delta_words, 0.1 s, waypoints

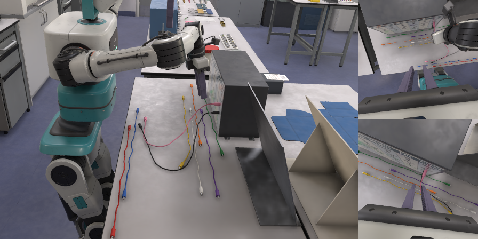R 124 564 1236, 22 97 6, 28 -1 -96, 21. L -21 325 1370, 0 100 0, 3 0 -100, 30. Base. Camera 1593, 3 48 87, 100 -5 0

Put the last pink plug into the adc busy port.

R left 72 away 11 ccw 19 L down 1 tipaway 0 B500500500
